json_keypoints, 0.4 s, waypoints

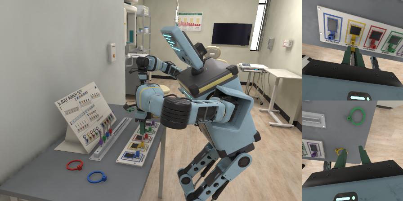R 388 -385 174, 0 0 -100, 1 -100 0, 37. L 427 134 109, 0 0 -100, -35 -94 0, 12. Base. Camera 512 1057 605, -13 -93 -33, -99 12 3
{"right": {"points": [387.2, -384.9, 293.5, 387.2, -357.0, 173.4, 387.8, -414.0, 173.7]}, "left": {"points": [427.2, 133.9, 228.6, 421.6, 119.0, 108.6, 432.5, 148.8, 108.6]}, "base": [0.0, 0.0, 0.000]}

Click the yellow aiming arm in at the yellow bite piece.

{"right": {"points": [387.1, -384.8, 294.5, 387.1, -356.9, 174.4, 387.7, -413.8, 174.7]}, "left": {"points": [427.5, 134.2, 222.6, 423.7, 124.5, 102.7, 430.4, 143.3, 102.6]}, "base": [0.1, 0.3, 0.000]}
